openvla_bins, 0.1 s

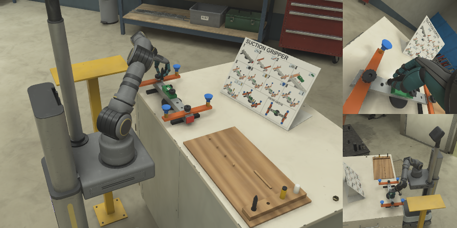R -44 -198 1790, 0 82 57, 100 -4 6, 8, tips 13 27 104, 21 46 106, 5 48 106. Base. Camera 1885, 1 -82 -57

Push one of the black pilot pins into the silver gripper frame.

128 128 128 128 128 128 0 128 128 128 128 128 128 128 128 128 128 128 128
